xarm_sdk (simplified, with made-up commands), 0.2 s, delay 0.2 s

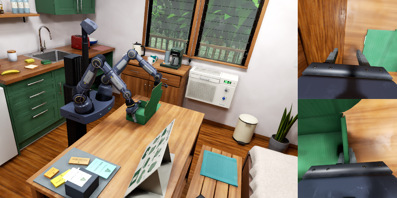R 526 -110 22, 42 0 -91, -1 -100 0, 9. L 523 348 22, 6 0 -100, 0 -100 0, 60. Base. Camera 1082 -1385 899, -31 84 -44, 92 39 10
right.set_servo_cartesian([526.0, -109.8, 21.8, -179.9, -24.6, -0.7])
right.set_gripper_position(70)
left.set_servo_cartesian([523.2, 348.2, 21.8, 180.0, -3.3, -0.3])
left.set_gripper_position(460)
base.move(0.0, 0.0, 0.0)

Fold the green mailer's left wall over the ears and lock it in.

right.set_servo_cartesian([526.9, -111.5, 7.3, -179.9, -26.1, -0.8])
right.set_gripper_position(0)
left.set_servo_cartesian([523.9, 342.1, 14.1, 180.3, -2.9, -0.3])
base.move(-0.1, -0.1, 0.0)
